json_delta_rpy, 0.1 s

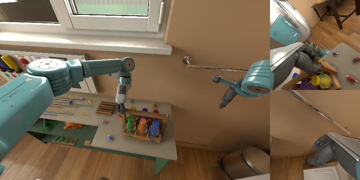R 468 -335 291, 0 0 -100, 77 -64 0, 40, tips 15 20 124, 21 74 126, 4 74 125. L 440 124 200, 0 0 -100, 100 6 0, 17, tips 16 -30 124, 21 -62 124, 4 -63 126. Base. Camera 127 12 640, 72 10 -69, 14 -99 0

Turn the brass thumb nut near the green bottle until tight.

{"right": {"grip": 0.42}, "left": {"rotation": {"roll": -0.3, "pitch": -0.2, "yaw": 3.5}, "grip": 0.04, "thumb": {"thumb_x": 0.9, "thumb_y": 8.0, "thumb_z": 2.0}, "index": {"index_x": 0.0, "index_y": -5.1, "index_z": 1.0}, "middle": {"middle_x": -0.9, "middle_y": -3.1, "middle_z": 1.0}}}
